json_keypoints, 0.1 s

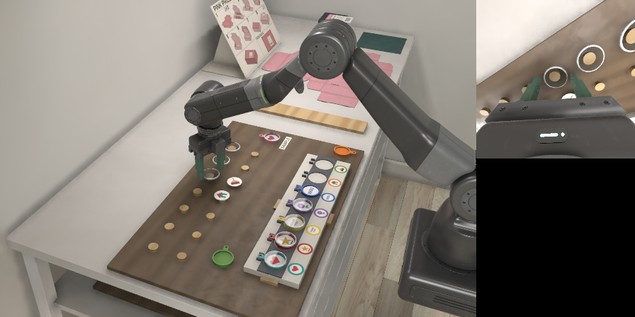R 717 -65 41, 0 0 -100, -44 -90 0, 61. Base. Camera 223 1006 886, 30 -77 -56, -93 -37 2
{"arm": {"points": [716.8, -64.7, 160.6, 734.7, -28.7, 40.6, 699.4, -101.3, 40.7]}, "base": [0.0, 0.0, 0.000]}

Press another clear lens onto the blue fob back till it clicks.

{"arm": {"points": [716.7, -64.6, 157.9, 734.7, -28.7, 37.9, 699.1, -101.1, 38.0]}, "base": [-0.1, -0.2, 0.000]}
